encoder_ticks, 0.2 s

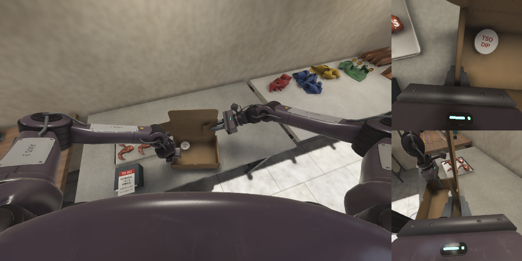R joints 71 51 -102 87 -24 38 44, 503 -85 991, 0 87 -50, 100 1 0, 16. L joints 69 37 -112 103 -51 -34 150, 403 126 846, 21 -1 -98, 1 -100 2, 9. Torso joints 858. Base. Head 0 57. Camera 125 -1 1555, 54 0 -84, 0 -100 0
2855,2628,889,3033,1772,2481,2551,16,2832,2464,773,3217,1464,1659,3754,9,858,0,0,2048,2047,2700

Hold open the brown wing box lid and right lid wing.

2871,2602,878,2994,1751,2519,2532,12,2829,2456,770,3211,1463,1652,3754,0,858,0,0,2048,2045,2700
